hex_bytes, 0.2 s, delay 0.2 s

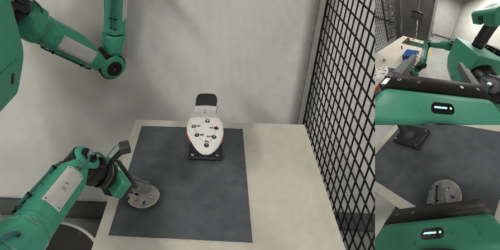R -121 688 721, 63 67 39, 51 1 -86, 4. L -258 230 1037, -18 7 -98, -98 -11 17, 110. Camera 713, -1 56 83, 100 1 0

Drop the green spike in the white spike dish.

8058037FA80F7F97FFD6B800800800800800800000
